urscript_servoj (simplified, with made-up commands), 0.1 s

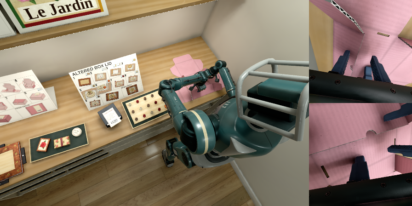R joints 25 6 -4 74 33 -100 -3, 484 -156 16, -7 43 -90, -17 88 44, 0. L joints 66 5 -98 79 63 -63 1, 429 -93 42, 12 -22 -97, 98 19 7, 51. Torso joints 474. Base. Camera -33 469 1063, 36 -18 -91, -25 -96 9
right: servoj([0.4386, 0.0972, -0.0768, 1.2881, 0.5796, -1.7508, -0.0590])
right: rq_move(255)
left: servoj([1.1480, 0.0792, -1.7058, 1.3824, 1.0970, -1.1002, 0.0232])
left: rq_move(138)
set_torso([0.474])
set_base([0.000, 0.000, 0.0000])

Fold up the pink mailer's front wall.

right: servoj([0.4338, 0.0972, -0.0801, 1.2744, 0.5749, -1.7458, -0.0622])
right: rq_move(254)
left: servoj([1.1790, 0.0548, -1.7109, 1.4267, 1.0952, -1.1846, 0.0744])
left: rq_move(139)
